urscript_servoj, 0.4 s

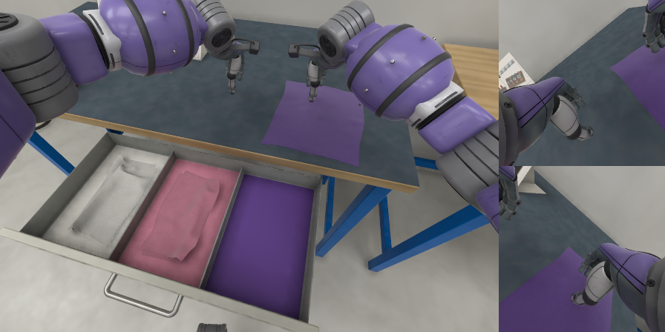R joints 93 20 -58 69 33 -73 42, 697 -106 908, 3 -3 -100, 100 -3 3, 44, tips 15 17 124, 21 77 126, 4 76 126, -12 77 122. L joints 113 23 -94 63 60 -54 46, 709 100 908, 3 3 -100, -99 10 -2, 45, tips 15 -17 124, 21 -77 126, 4 -76 126, -13 -77 122. Torso joints 408. Base. Head 6 54. Camera 166 6 1278, 58 6 -81, 10 -99 0
servoj([1.6302, 0.3464, -1.0182, 1.2060, 0.5764, -1.2677, 0.7376]) # right
rq_move(137) # right
set_thumb([0.015, 0.017, 0.124]) # right
set_index([0.021, 0.077, 0.126]) # right
set_middle([0.004, 0.076, 0.126]) # right
set_ring([-0.012, 0.077, 0.122]) # right
servoj([1.9636, 0.3950, -1.6382, 1.1083, 1.0441, -0.9418, 0.8012]) # left
rq_move(136) # left
set_thumb([0.015, -0.017, 0.124]) # left
set_index([0.021, -0.077, 0.126]) # left
set_middle([0.004, -0.076, 0.126]) # left
set_ring([-0.013, -0.077, 0.122]) # left
set_torso([0.408])
set_base([0.000, 0.000, 0.0000])
set_head([0.1006, 0.9493])

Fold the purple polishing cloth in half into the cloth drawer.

servoj([1.6314, 0.3440, -1.0196, 1.2036, 0.5749, -1.2693, 0.7378]) # right
rq_move(138) # right
servoj([1.9628, 0.3977, -1.6379, 1.1109, 1.0427, -0.9389, 0.8025]) # left
rq_move(135) # left
set_thumb([0.015, -0.016, 0.124]) # left
set_ring([-0.013, -0.078, 0.122]) # left
set_base([-0.004, -0.022, -0.1466])
